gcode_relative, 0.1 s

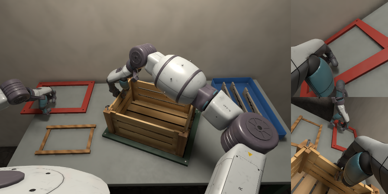R 724 178 157, 0 0 -100, -6 100 0, 2, tips 21 46 153, 29 70 155, 6 68 154. L 625 561 36, 0 0 -100, -94 -35 0, 26, tips 24 -26 134, 25 -91 135, 8 -54 93. Base. Camera 191 -175 764, 65 28 -71, 36 -93 -3

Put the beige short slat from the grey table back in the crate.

T1 G91 G1 X0.0 Y0.0 Z0.0 A0.0 B0.0 C0.0 S0.0
T1 M100 (thumb) 0.0 -2.2 1.3
T1 M100 (index) -0.4 2.3 1.2
T1 M100 (middle) -0.2 1.4 0.7
T2 G91 G1 X-0.1 Y0.0 Z-2.9 A0.0 B0.0 C0.0 S26.0
